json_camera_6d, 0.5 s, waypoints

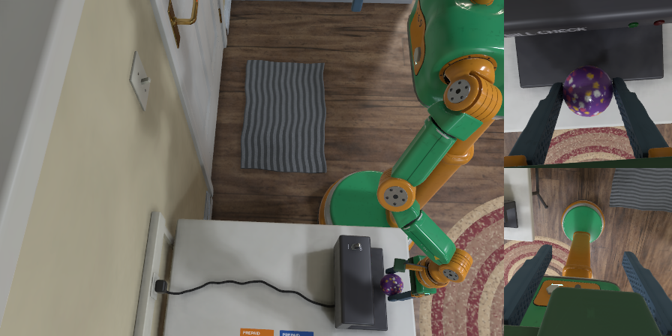R 193 -337 866, 3 41 91, 5 -91 41, 80. L 345 287 1150, -31 39 87, 4 -91 42, 55. Camera 1248, -3 -41 -91
{"right": {"position": [0.193, -0.337, 0.866], "rotation": [-0.998, -0.037, 0.046, 0.052, -0.911, 0.409], "gripper": 0.080}, "left": {"position": [0.345, 0.287, 1.150], "rotation": [-0.950, -0.163, -0.265, 0.038, -0.907, 0.420], "gripper": 0.055}}

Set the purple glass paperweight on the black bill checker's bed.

{"right": {"position": [0.193, -0.337, 0.866], "rotation": [-0.998, -0.037, 0.045, 0.052, -0.911, 0.410], "gripper": 0.080}, "left": {"position": [0.309, 0.292, 1.172], "rotation": [-0.950, -0.164, -0.265, 0.039, -0.906, 0.421], "gripper": 0.045}}
